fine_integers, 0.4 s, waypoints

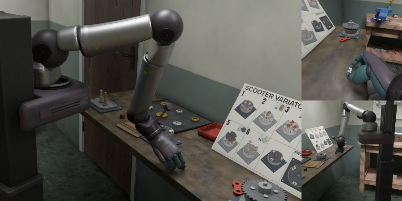R 362 -315 15, 47 -23 -85, -45 -89 0, 7, tips 15 31 124, 15 61 125, 6 44 72, -10 40 64, -21 39 58. Base. Camera -610 -820 624, 79 52 -33, 57 -82 7
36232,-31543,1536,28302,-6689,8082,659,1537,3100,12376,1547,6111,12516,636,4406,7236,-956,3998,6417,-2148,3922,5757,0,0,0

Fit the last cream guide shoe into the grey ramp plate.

36232,-31543,3536,28287,-6552,8224,0,1633,4504,11974,1752,4920,12047,641,4418,6778,-953,3981,6036,-2057,3969,5485,4,-11,0
